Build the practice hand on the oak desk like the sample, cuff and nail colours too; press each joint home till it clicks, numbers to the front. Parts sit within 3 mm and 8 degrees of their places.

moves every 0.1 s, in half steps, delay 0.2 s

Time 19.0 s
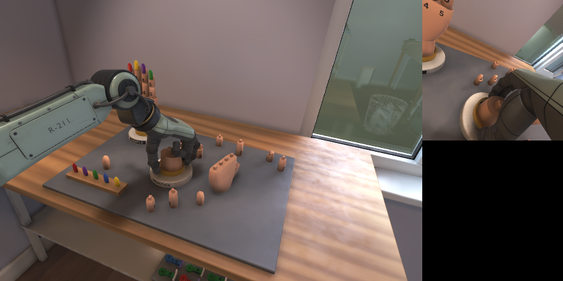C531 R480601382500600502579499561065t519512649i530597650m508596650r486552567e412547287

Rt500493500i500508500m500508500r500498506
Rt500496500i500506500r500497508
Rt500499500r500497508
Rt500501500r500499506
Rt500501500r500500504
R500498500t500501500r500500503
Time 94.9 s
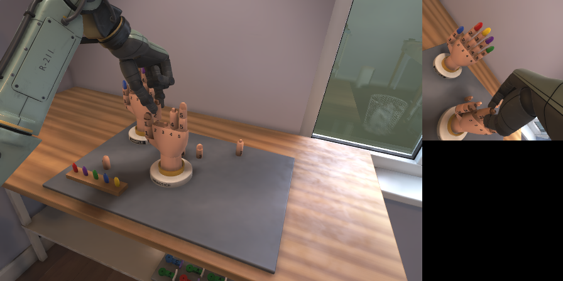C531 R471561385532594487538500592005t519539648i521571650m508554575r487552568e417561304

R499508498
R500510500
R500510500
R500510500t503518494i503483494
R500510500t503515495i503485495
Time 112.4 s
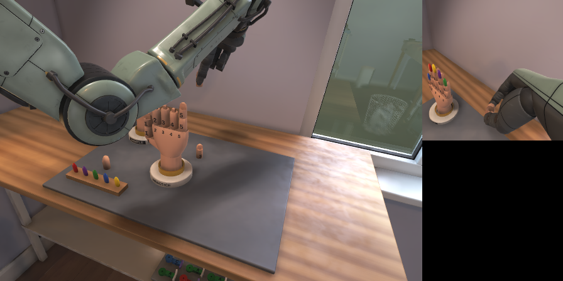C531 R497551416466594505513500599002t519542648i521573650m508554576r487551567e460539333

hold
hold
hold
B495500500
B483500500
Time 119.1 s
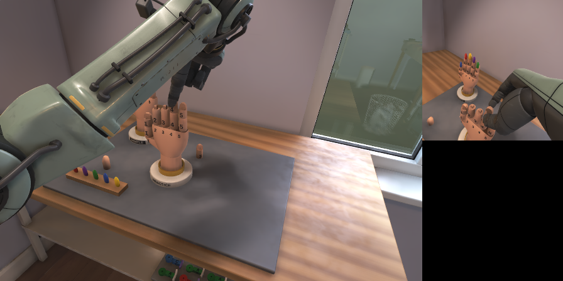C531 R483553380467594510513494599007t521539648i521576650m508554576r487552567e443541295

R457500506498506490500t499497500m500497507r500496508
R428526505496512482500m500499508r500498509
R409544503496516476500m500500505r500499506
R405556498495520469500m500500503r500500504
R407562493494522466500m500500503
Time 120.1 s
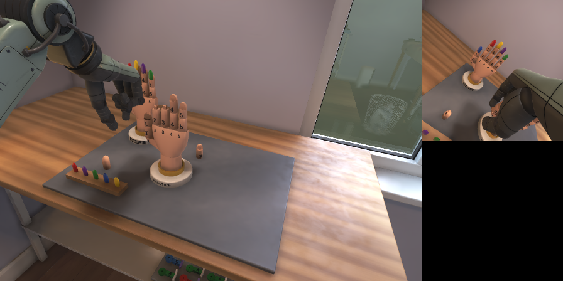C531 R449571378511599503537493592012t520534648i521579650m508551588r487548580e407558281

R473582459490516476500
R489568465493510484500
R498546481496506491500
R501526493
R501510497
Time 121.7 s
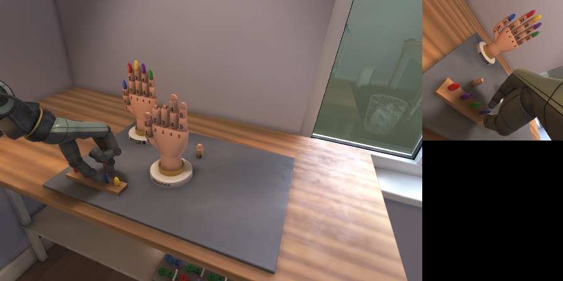C531 R441599367535593490550490586005t519539648i521573650m508552589r487548580e396562261

R502500499t501510497i501491497m500500497r500500497
Rt500499501i500501501m500500501r500500501
Rt499500502i499502502
Rt499496501i499505501m500500502r500500502
Rt500501500i500499500m500500498r500500498
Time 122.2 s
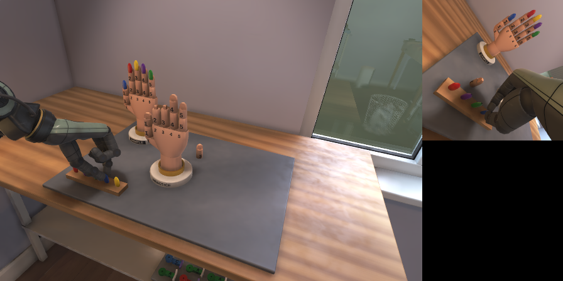C531 R441599367535593490550490586000t520546647i522565648m508552587r487548577e396562261

Rt500501500i500500501m499500500r500500501
Rt500504501i500498501m500500501r500500501
Ri500496500
Rt500505500i501494500
Rt500502499i500497500
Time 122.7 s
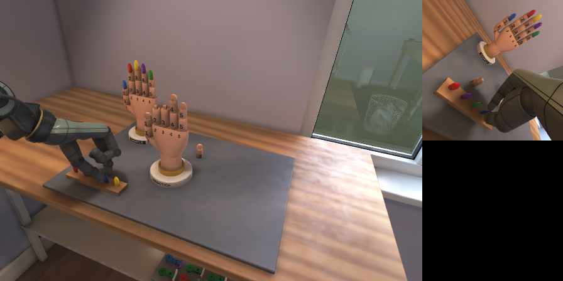C531 R441599367535593490550490586000t519544649i522569651m508552589r487548579e396562261

Rt500503499i500497499m500500498r500500498
R500498500t501505499i501496498m500500497r500500497
R500496500t501507499i501497499m500500496r500500497
R500494500m500500497r500501497
R500492500
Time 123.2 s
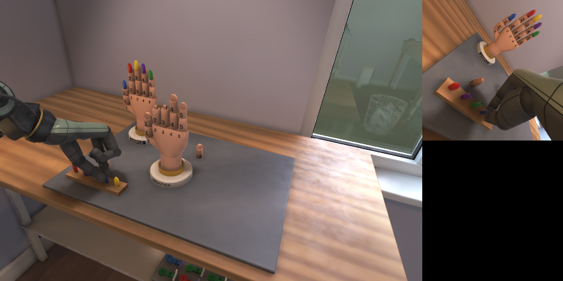C531 R441599367535593490550490586000t519545649i522563650m508553588r487548578e396562261

R500490500
R500492500
R500494500
hold
hold
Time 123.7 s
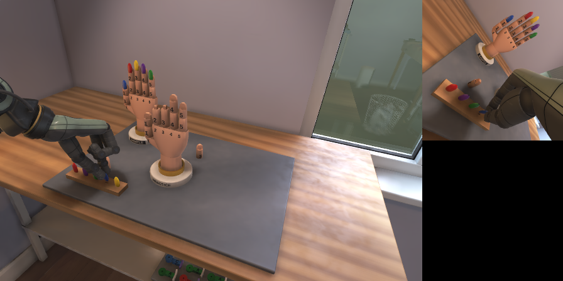C531 R441597367535593490550490586000t519545650i523563650m508553585r487549575e396562261

hold
R500490500
R501474502500502500500
R507452506498504501500
R518432512495508502500
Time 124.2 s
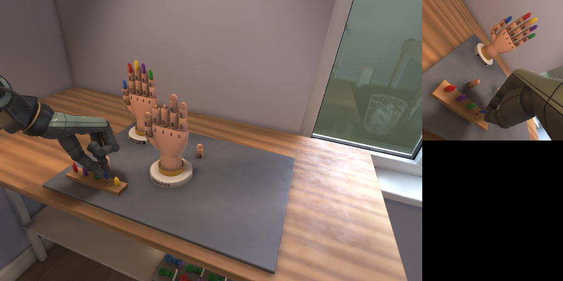C531 R441595367535593490550490586000t519545650i523563650m508553585r487549575e396562261

R536414523490512507500
R551404532488512507500
R560404537491510504500
R562412536495506502500
R552428534
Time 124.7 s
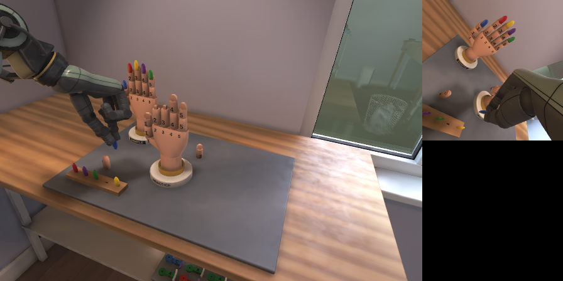C531 R450573372530593481557498582000t519545650i523563650m508553585r487549575e400559279

R543448533
R532478532
R520498531
R512508527
R508510523
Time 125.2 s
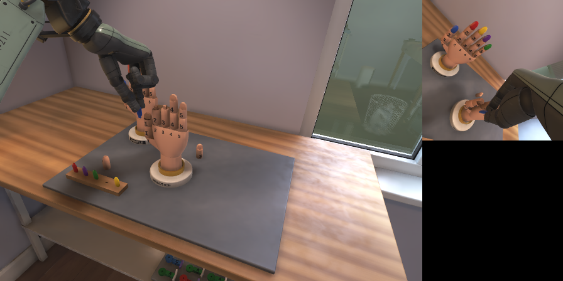C531 R462559381529593479559500581000t519545650i523563650m508553585r487549575e409552298

R505510517
R505506511
R502504505
hold
R500500500
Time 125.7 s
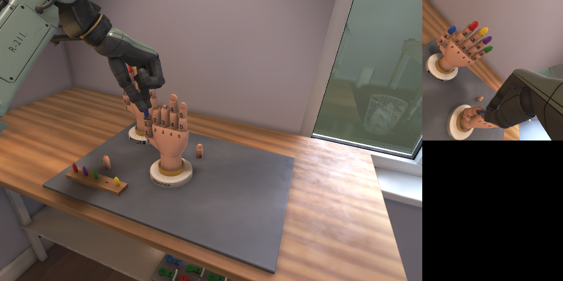C531 R465561387529593479559500581000t519545650i523563650m508553585r487549575e410550301

hold
hold
hold
hold
R500504500
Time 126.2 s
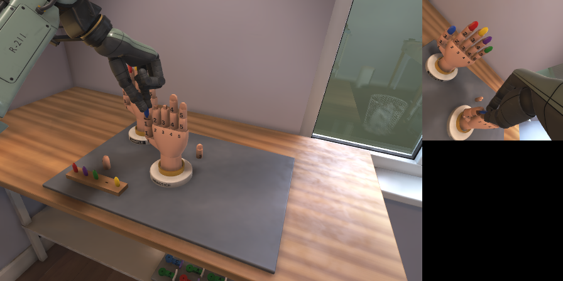C531 R465562387529593479559500581000t519545650i523563650m508553585r487549575e410550301

R500508500
hold
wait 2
R500502500
R500506500
R500508500
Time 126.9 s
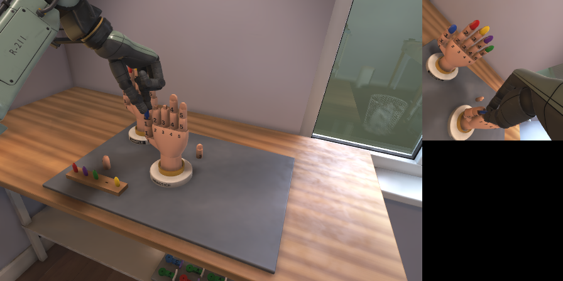C531 R465563387529593479559500581000t519545650i523563650m508553585r487549575e410550301

hold
hold
hold
Rt501504499i500499500
Rt499500500i500501500
Rt500499500
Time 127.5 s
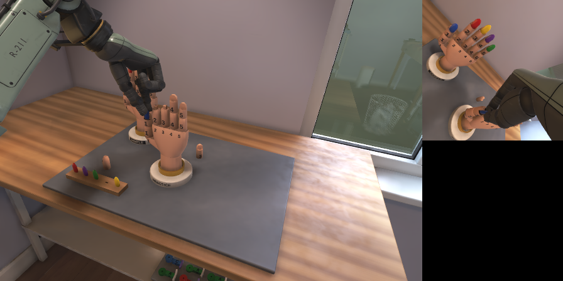C531 R465564387529593479559500581000t519545650i523563650m508553585r487549575e410550300

Rt500499500i500501500
Rt500499500
Ri499504501
Rt501496499i499509501
Rt501495498i498516501m500500502r500499502
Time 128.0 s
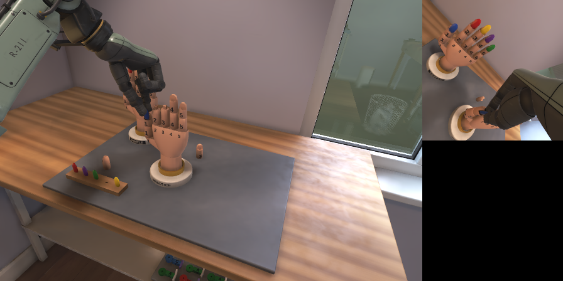C531 R465564387529593479559500581000t519542650i523562650m508553585r487549575e410550300

Rt501492498i498516499m500500503r500499503
Rt500492499m500500503r500499504
Rt500493500i499507499m500500502
Rt500497500
Rm500500501
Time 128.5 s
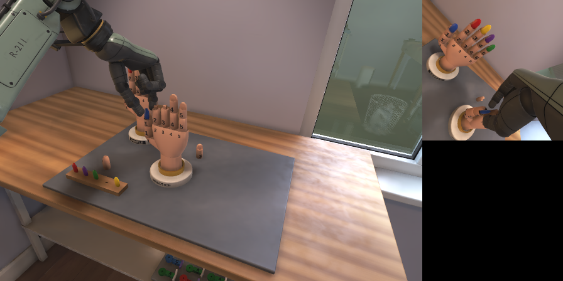C531 R465564387529593479559500581011t520535648i521577650m508552588r487548578e410550300

hold
R500498500
hold
hold
hold
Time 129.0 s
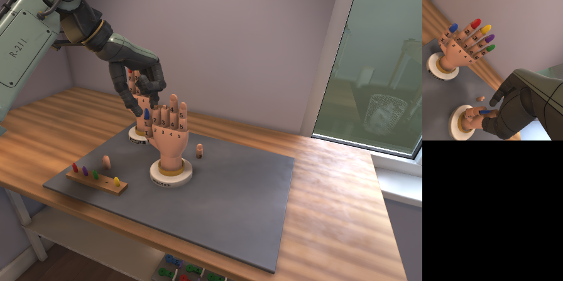C531 R465564387529593479559500581015t520532648i521580650m508553589r487548579e410550300

R500494500
R500482500
R497472499500502500500
R493468499500504500500
R476478500501510502500
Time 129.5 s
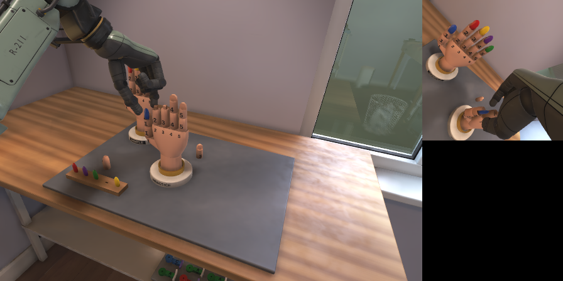C531 R465562387529593479559500581015t520532648i521580650m508553589r487548579e410550301

R454496499502520504500
R433516497504532505500
R421536495507542506500
R424554496508550508500
R435566496508554508500
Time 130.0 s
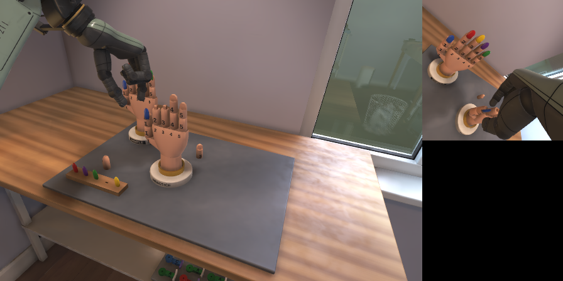C531 R455559386523595477571499570015t520532648i521580650m508553589r487548579e406549304

R451576498509552505500
R466588497511552504500
R477588497511546504500
R487582499508538503500
R496566500505526502500
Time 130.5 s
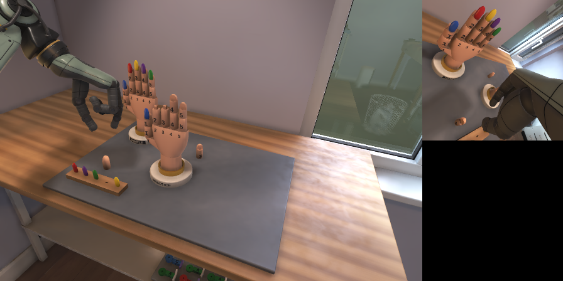C531 R438579385507597479596499528015t520532648i521580650m508553589r487548579e399550304

R500544500504514500500
R499524498
hold
R500500500501500502500
hold
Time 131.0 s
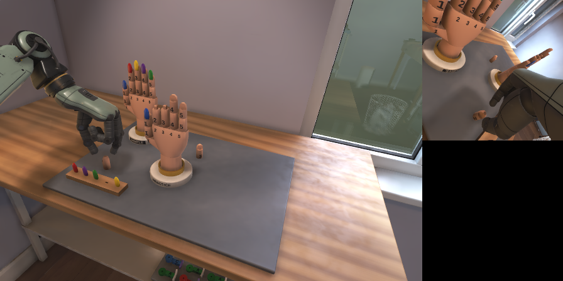C531 R436595385502598482600499506015t520532648i521580650m508553589r487548579e398550304

hold
R500510500
R500522500500498500500
R500530500
R500534500
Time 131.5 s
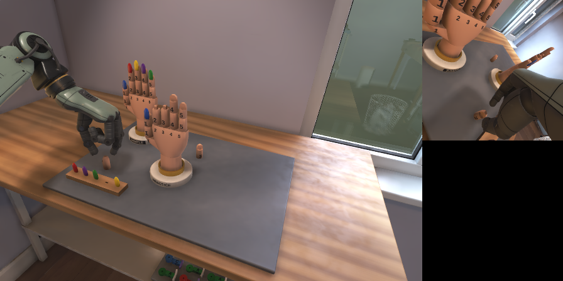C531 R436596385501598483600500506015t520532648i521580650m508553589r487548579e398550304

R500530500
R500520500
hold
R500502500
hold
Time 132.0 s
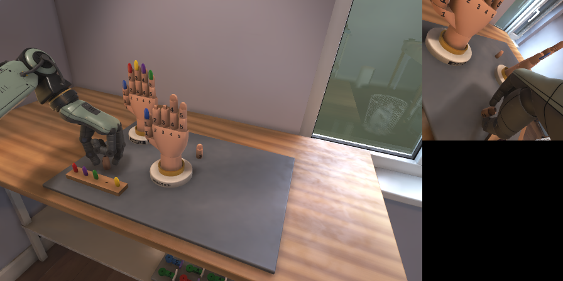C531 R436603385501598482600500507015t520532648i521580650m508553589r487548579e398550303

hold
Rt500501500i500498500
Rt500505500i500495500
Ri500495500
Ri501494500
Rt500503500i501494500
Rt500503500i501494500
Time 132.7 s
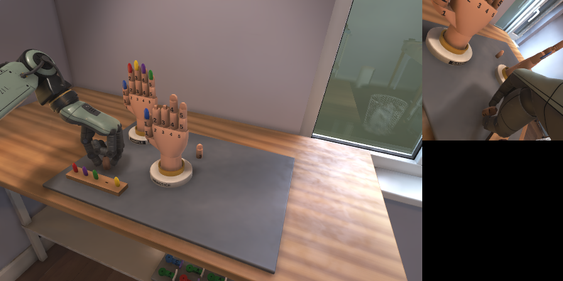C531 R436604385501598483600500507009t520536648i521576650m508553589r487548579e398550303

Rt499503500i500494500
Rt500504499i500495498
Rt501512496i502488495m500500497r500501497
Rt502520493i503481492m500499496r500500496
R500498500t503521493i504480492
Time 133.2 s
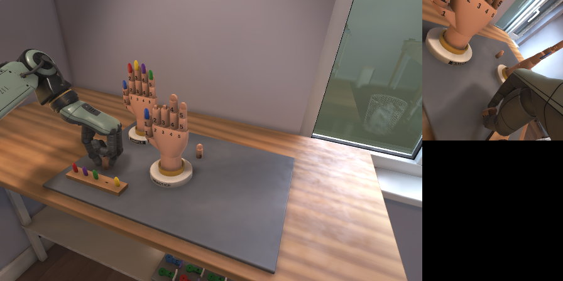C531 R436604385501598483600500507005t519537649i521570650m508553589r487548579e398550303

R500486500500498500500m500500496r500500497
R500468500500494500500m500500496r500500497
R498444505500480500500m500500496r500500497
R496422511500464500500m500500496r500501497
R502408514500450500500m500500496r500501497
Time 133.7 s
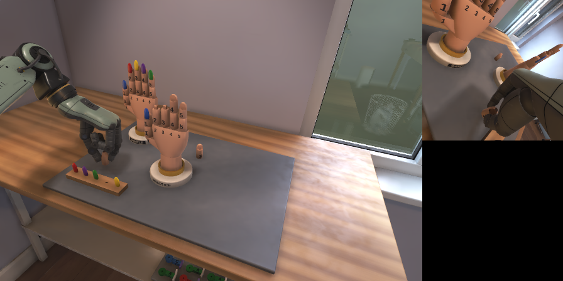C531 R436599386502598483599500511003t519539648i523570650m508552583r487549574e398550303

R510404517500440500500
R524410514500436500500t504520494m500501497r500501497
R536420508500436500500
R547430503500436500500
R556436497500436500500m500501498r500501498
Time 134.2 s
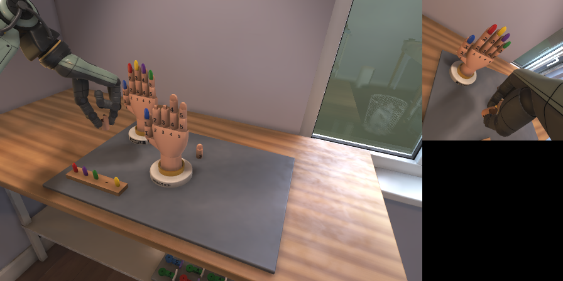C531 R439574390511598486580500560003t519539648i523570650m508553578r487550569e400552299

R565440493500438500500
R574444489500438500500
R579452485500440500500
R580460482500446500500
R570474485501460502500
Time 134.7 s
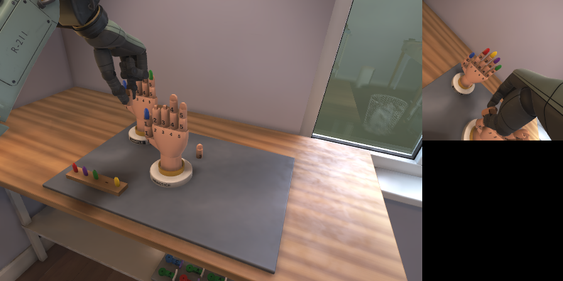C531 R457556388517598495531500595004t519539648i523570650m508554575r487551567e412551298

R551492486501474502500t505520493
R525508493500488500500
R506518499
R498514501
hold
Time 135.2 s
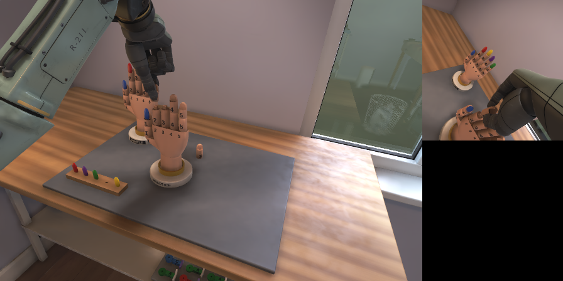C531 R471553385517599500503500600004t520539648i523570650m508554575r487551567e425547299

hold
hold
R500502500502504499500
R503502501503512497500
R503500501502516495500
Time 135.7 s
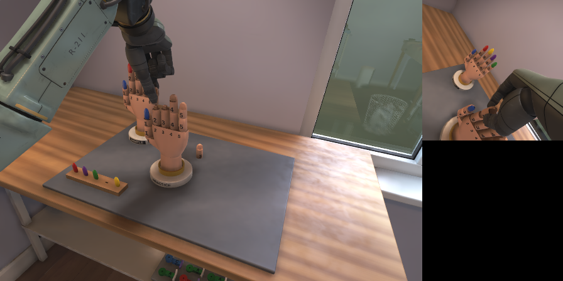C531 R471555385517598500504499600004t520539648i523570650m508554575r487551567e425548298

R503500501502518495500
R503504501503514497500
R500508500
R499510498
R500512500
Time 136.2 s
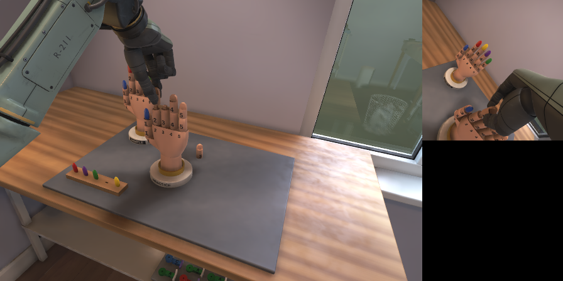C531 R472555386521598500517497598004t520539648i523570650m508554575r487551567e422549297

R500510500t505520493
hold
hold
R500504500500502500500
R502504499501504497500
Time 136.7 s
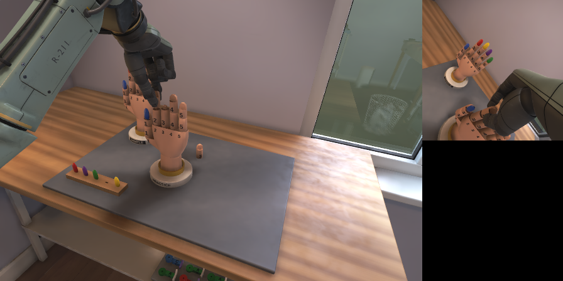C531 R471557386521598500517496598004t521539648i523570650m508554575r487551567e421550296

R502506499
R500510500
R500514500
R500518500
R502520499
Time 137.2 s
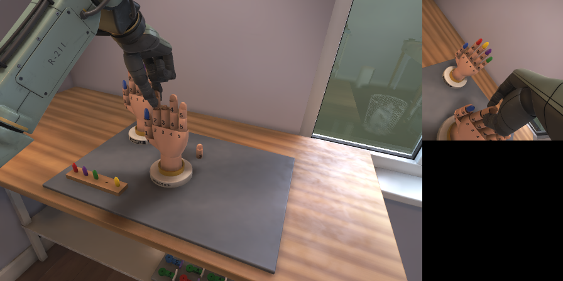C531 R472557386522597500519495598004t521539648i523570650m508554575r487551567e420551295

R502522499
R500518500
hold
hold
hold
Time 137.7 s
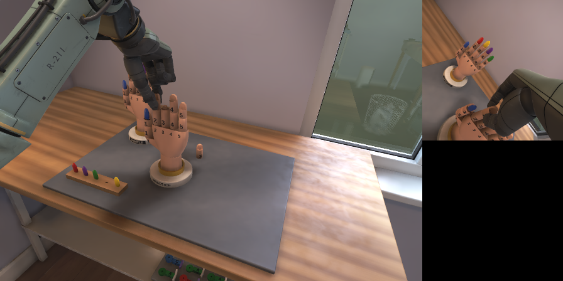C531 R471559386522597501519495598003t521539648i523570650m508554575r487551567e420551294

R502508499t503510498i501490497
R502502499t501500500i500499500
R502502499t500499500i500501500
R502500499
R500490500t500500499i500501500
R500476500i500501500
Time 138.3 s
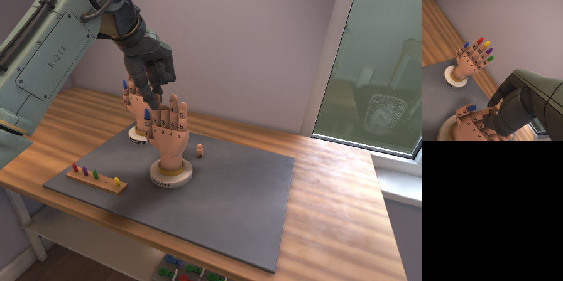C531 R472558386522598500519496598006t521537648i523571650m508554575r487551567e420551295

R501456502t500496500i499505500m500500501r500500501
R503444503500498500500t499493501i498508500m500499506r500498506
R508450509500494500500t499495501i498507500m500499507r500499507
R520468520498492501500t499498501m500500507r500499508
R534494537498486501500i499501500m500501505r500499507
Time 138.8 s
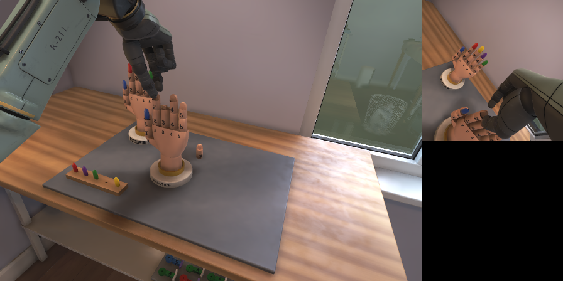C531 R472550386522598500518496598012t520534648i522576650m508554577r487551569e422548299

R546518550499478503500m500501504
R553540551499472503500r500499503
R553554546498470501500m500500503
R548562540501470502500r500500501
R541566532501470502500
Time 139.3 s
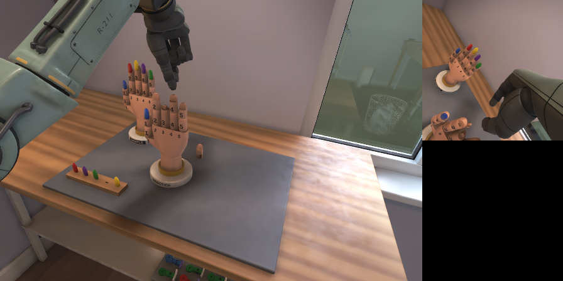C531 R482550396520598502501498600016t520532649i521580650m508554586r487549579e432540306

R537568525500470500500m499499502
R533572520500470500500
R528574509500472500500
R522576501500474500500m500500501
R518578496500476500500
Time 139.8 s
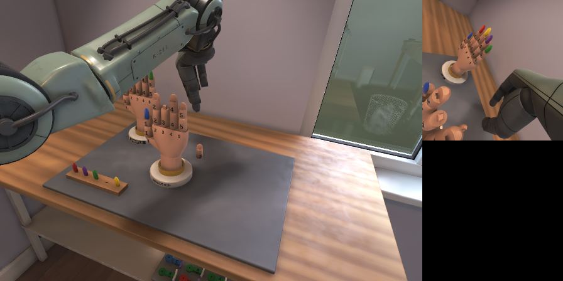C531 R493569405518598505472500596016t520532649i521580650m508553589r487549580e442532311

R512580488498478501500
R506570484498482501500
R503550488500490500500
R501528493502496499500
R499510498
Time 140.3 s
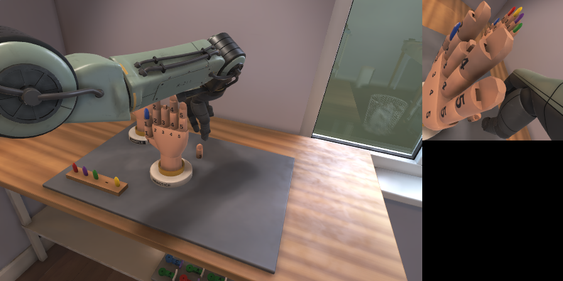C531 R498590403515599507452501588015t520532649i521580650m508553590r487549580e449525313

R498502501
R498500501
hold
R500504500
R497514499
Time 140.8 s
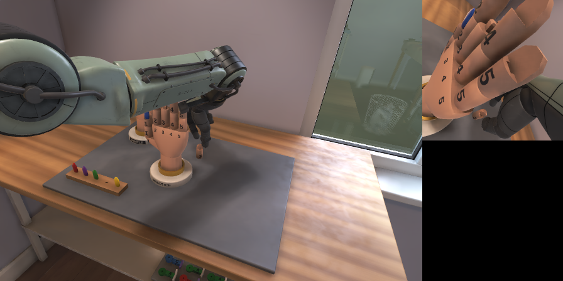C531 R498594403516598508450501587015t520532649i521580650m508553590r487549580e449525312

R497524499
R498532501
R501532502500498500500
R500526500
R502516499
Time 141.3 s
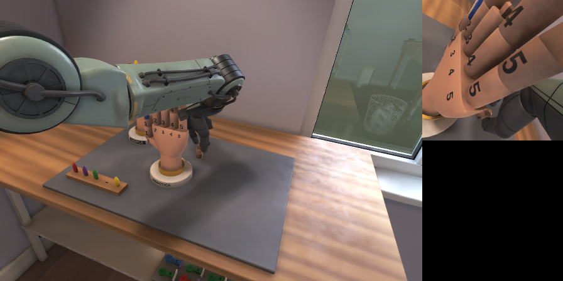C531 R497599402515598508450501587015t520532649i521580650m508553590r487549580e450524313

R500508500
R500500500
hold
hold
Rt500504500i500496500
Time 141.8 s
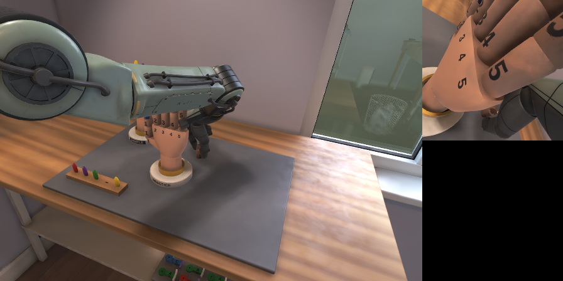C531 R497603403515599508449501586015t520532649i521580650m508553590r487549580e451521315

Rt500506500i500494500
Ri500494500
Rt500505500i501494500
Rt500505500i501494500
Rt500502500i501496500
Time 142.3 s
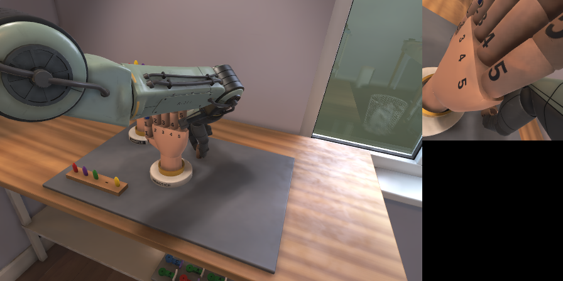C531 R497603402515598508449501586007t520537649i521575650m508553590r487549580e451521314

Rt500507498i501493498m500500499r500500499
Rt501515495i502485494m500500496r500500496
Rt502522492i503478491
Ri503479492m500500496r500500496
Rt503522492i504479492m500500496r500500497
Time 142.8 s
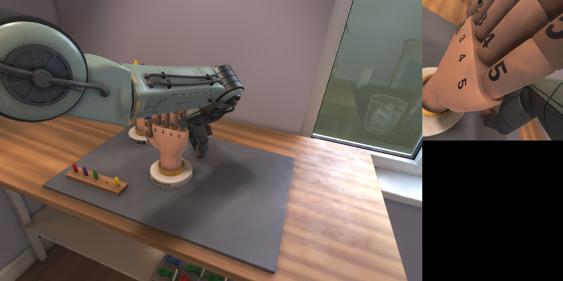C531 R497603402515598508449501586004t520539649i521572650m508553587r487549577e451521314

Rm500500496r500500497
Rm500500496r500500497
Rt502521493i503478492m500500496r500501497
hold
R500496500m500500497r500501497
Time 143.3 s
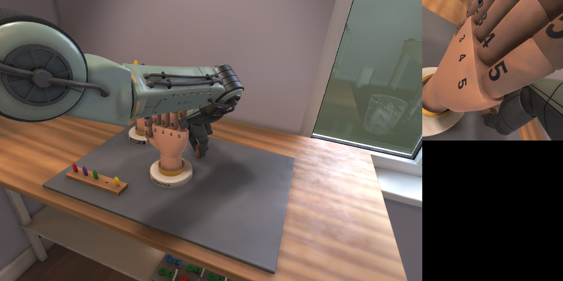C531 R497603402515598508450501586003t520540648i522572650m508553581r487549572e451521314

R500488500t503521493m500500497r500501497
R500472500
R501446497m500501498r500501498
R504422489
R508408479
